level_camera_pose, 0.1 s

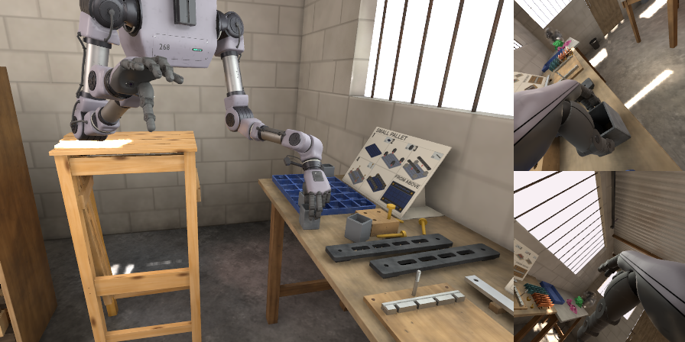R -180 57 579, 53 56 -64, 50 -81 -29, 96, tips 15 -12 123, 26 105 124, 5 106 125, -16 106 122, -40 102 103. L 191 427 899, 1 100 0, -14 0 99, 53, tips 15 -10 125, 23 -78 125, 5 -78 125, -11 -40 66, -27 -38 59. Base. Camera 482, 1 31 95, 100 -3 0
R455514395553556436550419471096t500500500i500500500m500500500r500500500l500500500 L548607475501600500486500599053t500500500i500500500m500500500r500500500l500500500 B500500500

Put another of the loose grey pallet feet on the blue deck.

L548607475501600500486500599035t503466493i499515497m500514496r500500497l500500497
